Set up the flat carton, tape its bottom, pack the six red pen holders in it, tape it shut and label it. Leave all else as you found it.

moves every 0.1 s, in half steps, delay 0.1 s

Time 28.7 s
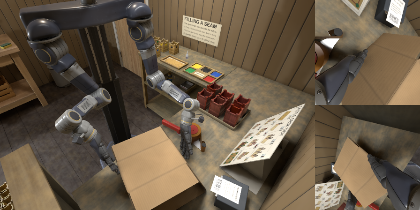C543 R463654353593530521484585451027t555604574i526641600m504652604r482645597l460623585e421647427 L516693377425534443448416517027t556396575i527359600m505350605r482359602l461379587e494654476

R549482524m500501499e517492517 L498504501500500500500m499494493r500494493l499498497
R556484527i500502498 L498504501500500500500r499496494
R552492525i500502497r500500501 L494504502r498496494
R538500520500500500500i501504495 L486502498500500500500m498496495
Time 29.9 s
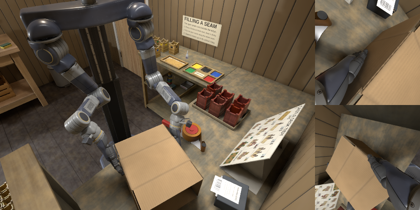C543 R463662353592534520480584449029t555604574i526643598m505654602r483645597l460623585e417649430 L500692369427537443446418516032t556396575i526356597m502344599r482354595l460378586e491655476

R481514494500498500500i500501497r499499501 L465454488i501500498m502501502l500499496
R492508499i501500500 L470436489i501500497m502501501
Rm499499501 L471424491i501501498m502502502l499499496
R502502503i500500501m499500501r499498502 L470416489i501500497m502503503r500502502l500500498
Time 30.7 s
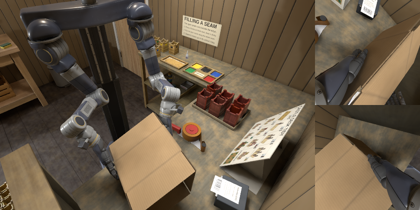C543 R461664352591536521479583449030t555604574i527644597m504655600r483646596l460623585e416650429 L489664365427537443445418516032t556396574i528354592m504345600r483354596l460377584e496654470

Rr499497504 L446428482i499502503r499503504
Rr499497504 L445434480i500501502
Rm500497503 L445442480i500502503m501504504
L447450481t499499500i500501502r499501501
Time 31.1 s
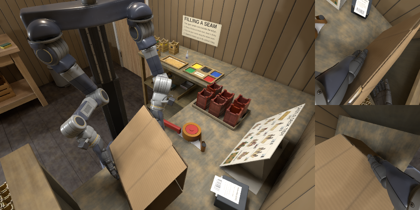C543 R460664352591536520479583449030t555604574i527644597m504654601r482646597l460623585e416650429 L479647360427538443445418516031t556396574i527356596m505346601r483354597l460377585e503649459

L452456484m500504504r499501501
Rm500496504 L462468488m500505505
Ri500498502m500496505r499496505 L473484492t501500500m499505506r498503504
R512496506501498494500i500497503 L484498499i500501502r498504505
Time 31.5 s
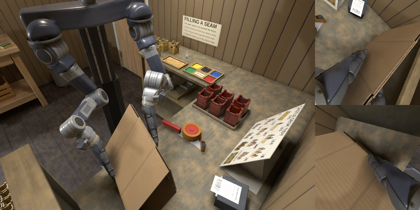C543 R459664351591537520478583449031t555604574i526646594m503655600r482646596l460624583e416650429 L473641357428539443444419515031t556396574i527356596m506344599r483352594l460377584e505646452

Ri501496504m501495506r500495505l500498503 L490504502
Ri501496505r500495505l501497503 Lt498500500m499507508
Ri501497504l501498503 L488504501t499500500m498508509r497505505
Ri501497504r500495505l500499501
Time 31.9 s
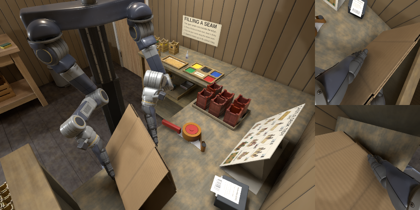C543 R459665351591537520477583449031t555604574i526645594m504654601r482645597l460624584e416650430 L474641357428539443444419515031t555396574i527356597m506345599r483353595l460377585e505646452

Ri501495505m501495505l501497503 Lm498508509r497505505
Ri501495506r501495505l501495505 L492508503m498508509r498507507l499501501
Rm502495505r501495505l501497502 L507524510m498509509
R510494508i501496505r501497504l501499500 L521542517i500501500m498509509r497507507
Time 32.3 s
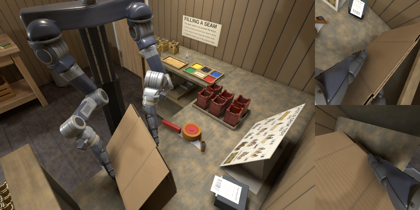C543 R459665351591537520478583449029t555604574i527643597m504652603r482643599l460621588e416650430 L476643358428540443443419515030t555396574i527357597m505346601r483355596l460377585e504647454

R508494504l500500498 L533556523i500499498r497507507
Ri500498502l500501497 L540564526m498507508l501500500
Ri500499500l500501496 L543570523i500498498m498506506
R498498501i499502497l500502496 L542572522t501500500i500497496m499504504r500500501
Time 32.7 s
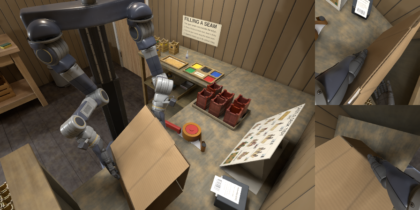C543 R460664352591536521479583449026t555604574i527640601m505651605r483643600l461621588e416650429 L485656363427537443445418517026t555396574i527358599m503352608r480361603l460378586e499652466

Ri499503497m500498502r500499501l499502497 L537576521i500498497m499500500r502495496e479512539
Ri499503497m500499501 L531578517t499500500i500498497m500502502r502495495
R498498501 L525576514t499500500i500498497m500501501r502496496
Rm500500501r499500500 L518576512m501500501
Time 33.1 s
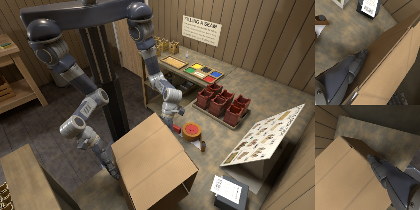C543 R460664352591535521480583449028t555604574i526643597m505651604r483643600l460623585e416650429 L492671366426536443447417517026t555396574i526358599m503352608r482357599l460378586e495654472

R498500501m499500501 L516574509t499499500i501497496m501500500
R496500501m499501500r499501499 L516570509m501500500
R493502500m499500500 L517560510t499500501m501499498
R490506497499502498500m499498502r500501499 L519544509t500500501i500498498
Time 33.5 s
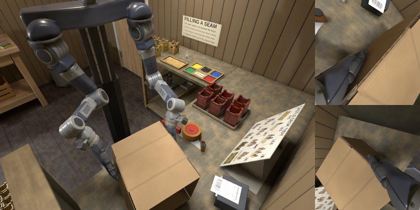C543 R459664351591535521480584449029t555604574i526643597m505652604r482644598l460623585e416650429 L497688368426536443447417517025t554395574i527357598m504353610r482355598l460378586e491655476

R489516491m500501499 L521518505497498500500t501501500m501495494
R489530488497504495500m500501499 L521494502494496499500i500498497m500495494
R490544485494506495500m500502497r500500499 L519474499492494499500i500498497m500495494
R494554485491506494500m500502497r500501499 L515462494489494498500t499499500i500499499l500499500
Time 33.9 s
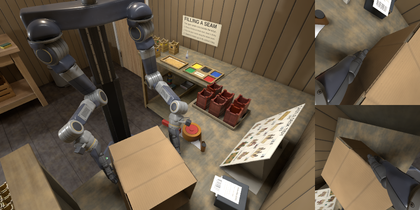C543 R458670348593533517481583447029t555604574i526643597m504653603r482645598l460623585e413651430 L501688368427534440446418519029t557397574i527356596m504351608r482355598l460378586e490655476

R497552485487506492500m500502498r500500499e474510518 L513462494483494497500i500501501
R498546490482506488500m500500499e463510524 L510470493479496495500m500496495
R498532494474504487500m500499501 L505482494474496491500t501500500i500501501l500500499
R499520496468502486500e433514530 L502492496469498487500l499499498
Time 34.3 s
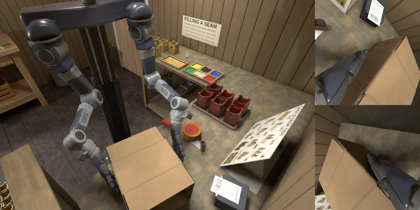C543 R458680345596527510485576437029t555604574i526643597m504653602r482644597l460623585e403654436 L504681366431527433442424529028t556396574i527357597m504350607r482355598l460377585e487656478

R499510498467502484500e462506529 L498502501465500485500
R500506500466502482500e500496532 L498508501462500485500l499499498
R501510504464500484500 L500510503462498485500
R499514508464500484500 L499512506464498484500t499500500
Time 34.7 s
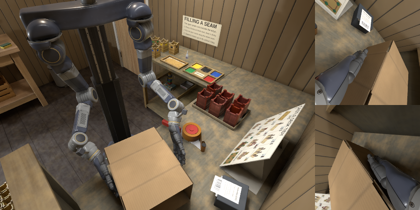C543 R458682344599516504494558419029t555604574i526643597m504653602r482645597l460623585e400654442 L504682366434516427434442548028t556396574i527356596m504350607r482355598l460379587e478656483

R497516510464500484500 L494516509464500484500l500498498
R496516512464500484500 L492516510464500484500
R495516513464500484500 L494516512464500484500
R495514511468500486500 L495514511470500485500l500498498
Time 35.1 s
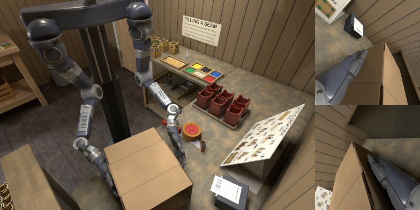C543 R457686346600504501500535406029t555604574i526643597m504653602r482645597l460623585e405652445 L503685368435504424428465560028t555396574i527356596m504350607r482355598l460377586e474656485

R496510508476500490500 L497508507478498489500l500499498
R497506507485500493500 L498504504483500493500
R498500504493500497500e493502497 L498502504
R500498503 Ll500499499
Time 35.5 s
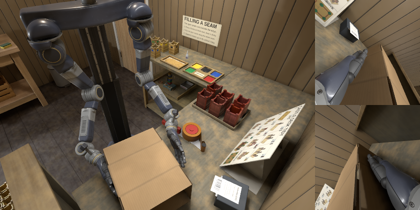C543 R456687347600499500501523403029t555604574i526643597m504653602r482645597l460623585e405652444 L503687368435499424426477564028t555396574i527356596m504350607r482355598l460378587e476656484

hold
Ll500498498
L497498502l499498498
R502498503 L494498502500498500500
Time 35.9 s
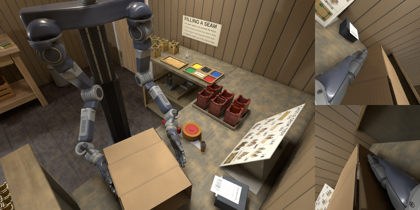C543 R456687347600499501501523403029t555604574i526643597m504653602r482645597l460623585e405652444 L502687369435499424426477564028t555396574i527356596m504350607r482355598l460376585e475656484

R505498504 L490498500
R508498504499498498500 L485498496l500501500
R509498506 L482500495500498500500l501501501
R512498506500498500500r500500501 L481500497
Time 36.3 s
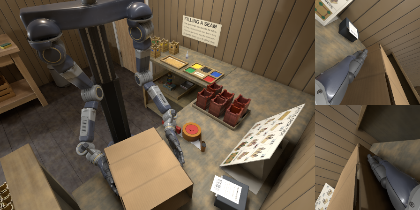C543 R458687348600499501502523403029t555604574i526643597m504653602r482645597l460623585e405652444 L500687368436499423425477562028t555396574i527356596m504350607r482355598l460377584e474656485

R512498506500496500500 L478498496500498500500
R512498506 L479498498500496500500
R509498506500498500500 L481496497
R510494508 L483492497m500498497r500499499
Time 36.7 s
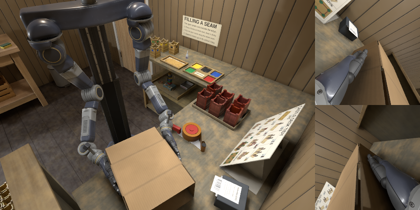C543 R460687348600499502503523403030t555604574i526644596m504654601r482646596l460623585e406652444 L497687367439499421423477560030t555396574i527356596m505348604r483354597l460376584e473656486

R510486508503496500500i501500501 L484486499501502502500m500498497
R510474508506496501500l501499501 L487474499505502504500r499500500l500502502
R513462508510496503500m500498502 L490462500509504506500m500499498
R516450509516494506500i500498502r501498502e509494516 L494450499514504510500r500501501l500503504
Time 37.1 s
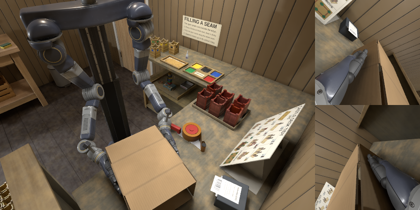C543 R461682348600502503502527404030t555604574i527644596m504654601r482646596l460624584e407651446 L496682366439502420423473558030t555396574i527356596m504346601r482353595l460375583e470655488

R520444508523494508500i500497503l500498502e519492513 L498444501519504513500m500499498
R524442510527494510500m500498503r500497503e531488505 L502442503523502516500m500500498r500502502l500503504
R526442509531492513500i500499500r500497504l500498503e527492496 L505442504527502518500m500500498r500503503l500504505
R530442508534492513500t501500500i499500500m500497503r500496504 L508442504531502520500m500499497r500504504
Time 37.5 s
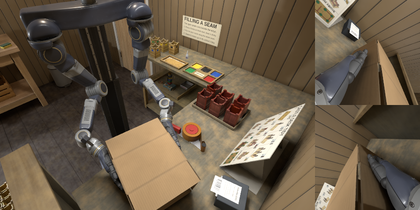C543 R464671349599511505500544410030t555604574i527643597m505655601r483646596l460624583e413649448 L499671367440510421426456551031t555396574i527356596m504345601r482353594l460375583e469655489

R534444510535492515500m500498503 L513444505535500522500m500498496r500505505l500505505
R537448511538492515500t499500500r500496505 L515448507535498522500m500498495
R538452512538492515500t499500500m499497503l500497504 L515454507533498523500m500497494
R540458511538492515500m499498503l500496504 L517460507533498523500m500497493r501504504
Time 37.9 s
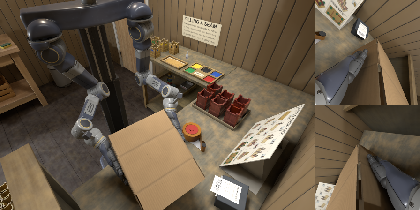C543 R470661350597523513494566425030t555604574i527644597m505654601r483646596l460625583e417649441 L504660369441523423432435533031t555396574i527356596m504345600r482354595l460376584e478656483

R541462510538492515500m499497503l500496505 L520464508532498524500m500496493l500504505
R541468510536492516500t501500500m500498502r500495505l500496505 L520468508532498524500m500500499e581488455
R541474510536492516500m500497503l500496504 L520474508533498526500m500503505r501505505
R540480509538492515500m500497502l500494506 L522482507533496526500m500503505l500506506
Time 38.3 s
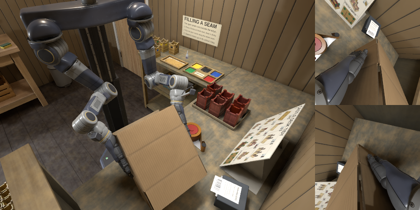C543 R477655351591533523485581443029t556604574i526643597m505653602r483645597l460624585e432641430 L510654372439533428443419512032t555396574i527356596m504343597r483354595l460376583e494654474

R542484507536492516500l500496503 L519488506530496525500m500504505r500505506
R543492509536494516500r499496504l500497502 L519494506530496525500r500505507
R543498509536496516500m499499501l500498501 L518500505531496527500l500506507
R541506510536496516500m499500501l500498501 L519508503529496528500r500506507
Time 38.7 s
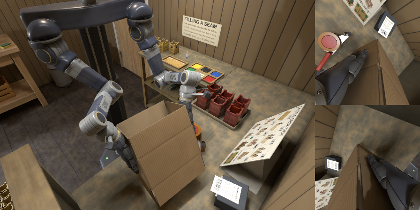C543 R484654352584540536473589464029t556604574i526643597m505652602r483644598l461622586e440631419 L517654374436540435456411488030t555396574i527356596m504346601r483354596l460376583e507649465

R540514509536496516500l499498500 L518514502529496528500m500501502r500506508
R539522507536498516500m499499502 L516522501528494527500m500502502r500507508l500507507
R536526506533498516500l499498500 L514528500527494525500m500501502
R527528508526498513500 L509528499522494521500r500506506
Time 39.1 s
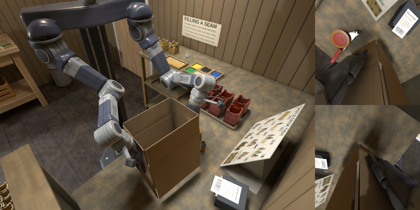C543 R490659352576543549459590484030t556604574i526644597m503654601r482646596l460623583e444623408 L523659376430543443472410466030t555396574i527356596m504347602r482355598l460378586e515643459

R521526510520500508500i501500500m500497503 L503526498514496517500r500505505
R513520508514502502500r500495506 L499522498508496511500m500499499
R507516507509504499500m501497504 L496516498503496508500r500506506
R498512501r500495506l500497503 L500508503m500500499
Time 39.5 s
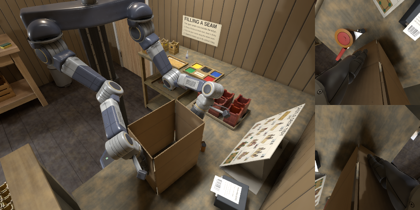C543 R492663352572544553453588491030t556604574i527644597m503653602r482645597l460623584e444620403 L525664376428543446479412458030t555396574i527356596m504346602r482355598l460378586e517641456

R490508497l500498503 L505504507m500501501
R478500489501502494500m501497503l500501499 L515498514496496501500r500504504l500504504
R464490484496502491500m501499500l500501500 L524490524493496497500
R452478480486502488500m500502497r501501499l500501499 L534476538484496491500r500498498l500497498e504510534
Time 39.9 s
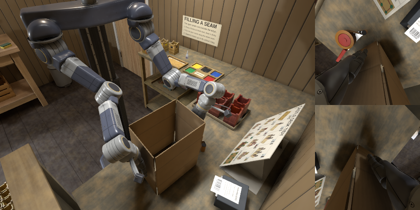C543 R490664350573543553454589492028t556604574i527644597m505650606r482641602l460622585e443621401 L528664378428542445479411459030t555396574i527356596m504346602r482360603l460383590e517641457

R445468480479500483500r500504496l501501500 L535466546478498486500r500495495l500495495
R439460482473500480500e494520519 L534460552472500481500
R440456484471500476500m500501499 L534456552470500477500l500498497
R444456486468500476500r500501499 L530454547470500477500
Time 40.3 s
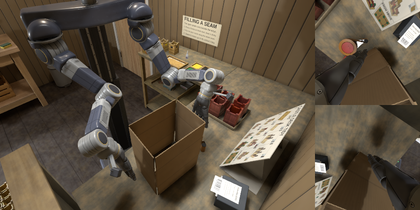C543 R477656345580540544469591474029t556604574i527644597m504653602r482645598l460623585e440626406 L537656390434540436466409478030t555396574i527356596m504347602r482356598l460378586e515646469

R448456488468500476500 L525456543470500477500l500499499
R452460490471500479500 L520460539470500477500
R458462493473500480500r500501498 L516462537472500481500
R467470494479500483500 L512470528478500486500
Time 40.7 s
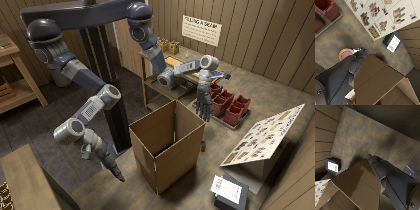C543 R467646342587535536484587453030t556604574i527644597m504653602r482645598l461623585e438631409 L542647398441535427451413498030t555396574i527356596m504347602r482356598l460377585e508650475

R476480497485500489500r500500499 L508478519485500489500
R486490498r500499501 L502488510
hold
hold
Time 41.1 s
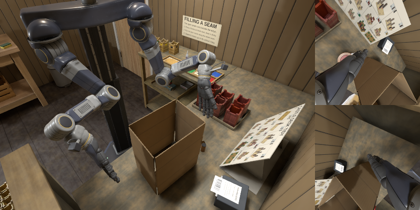C543 R464644341588533533488584448030t556604574i527644597m504653602r482645597l461623585e437632409 L544644401442533425447416504030t555396574i527356596m504347602r482356598l460377585e507651476

hold
hold
hold
R497498502
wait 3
Lt512507502i499502502m500501500
Lt529533515i497506505m500504502r501501501
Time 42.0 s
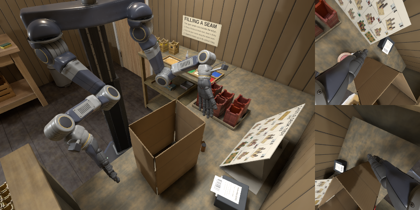C543 R464644341588533533488585448030t556604574i527644597m504653602r482645598l461623585e437632409 L544644400442533425447415504030t555396574i527356596m504347602r482356598l460377585e507651476

Lt525567532i496511509m500513506r503506504l503499500
R497500502 Lt494595539i496508507m500519505r504508504l506499499
L496498501t448604524i497508505m500517502r504511505l508498499
Lt437579504l506499499
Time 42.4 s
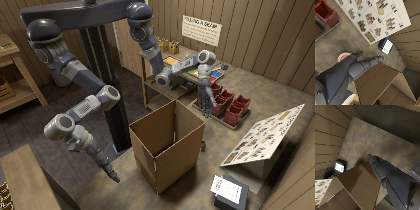C543 R464644341588533533488585448030t556604574i527644597m504653602r482645598l461623585e437632410 L544644400442533425447415504093t576473612i522366605m504364609r485363602l464376585e507651476

Lt451544491r501505501
Lt476519489
Lt495508493
L497500502499500498500t497500499i500503503m500504503r500503503l502502503
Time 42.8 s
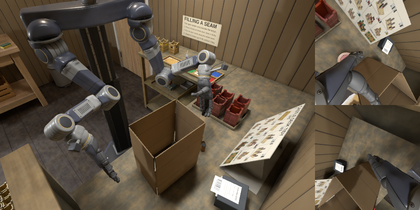C543 R464644341588533533488584448030t556604574i527644597m504653602r482645598l461623585e437632410 L544644400442533425447415504096t517535608i521370607m504369608r487369604l469375584e507651476

L498502504497504495500t498490508i500512510m500512510r500511510l503509510
L498506504496512491500t498492507i500501501m500501501r500505505l502504505
L499510506493520483500t499492505i500504502m500502500r500505504l501504504
L499514508490528475500t500501500i500505504m500505504r500504503l501503503
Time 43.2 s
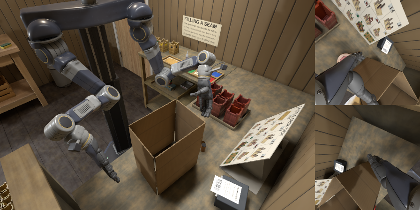C543 R464644341588533533488584448030t556604574i527644597m504653602r482645598l461623585e437632410 L544645401440534428443419509096t515528614i521376612m504375613r487377611l471381591e506651477

L497518510489532471500t500501500i500504504m500504504
L497518510488534469500t500501500i500504504m500503504
L497518510488536469500t500498501i500503502m500503502l500501501
L497518510488536469500t500497501
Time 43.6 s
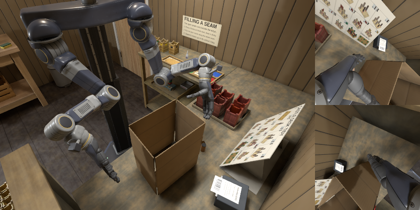C543 R464644341588533533488584448030t556604574i527644597m504653602r482645598l461623585e437632410 L543649403432543441431434531096t515528614i521380616m504378616r487380614l472384594e504652479

L496520508487536468500t500497502i500504502m500502501
L496520508487536468500t500489505i500507503m500504502
L495518511489536466500t500499500i500501500m499500500
L495518511489536466500t500501499i500498498
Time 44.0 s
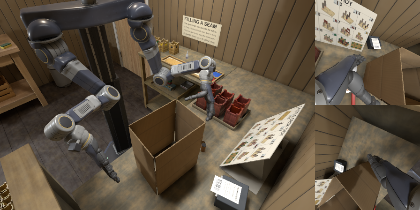C543 R464644341588533533488584448030t556604574i527644597m504653602r482645598l461623585e437632410 L543654405429553454430453553096t515524617i521385618m504382618r487381614l472384594e503652480

L494518509487536468500t500504498i500496498e500500510
L494518509487536468500
L495520511487536468500i500499500
L492518510488536469500
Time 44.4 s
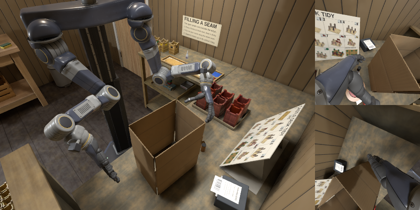C543 R464644341588533533488584448030t556604574i527644597m504653602r482645598l461623585e437632410 L543659408435569469440478577096t515524616i521383617m504381618r487381614l472384594e502653482

L492518510488536469500
L494520512487536468500
L494520512487536468500
L494518512489536466500
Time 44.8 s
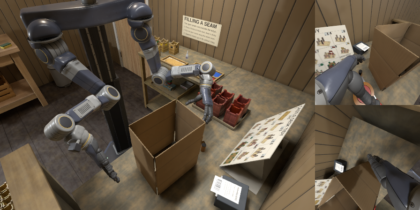C543 R464644341588533533488585448030t556604574i527644597m504653602r482645598l461623585e437632410 L542665410445581479461498592096t515524616i521382617m504381618r487381614l472384594e500653483

L494518512489536466500
L492520510487536468500
L491520511488536469500
L492520513488536469500
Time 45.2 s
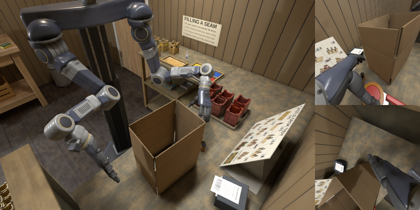C543 R464644341588533533488584448030t556604574i527644597m504653602r482645598l461623585e437632410 L542669413462591484489513599096t515524616i521382617m504381618r487381614l472384594e499653483

L492520513487536468500
L492520513487536468500
L494518512488534469500
L494518512491530472500
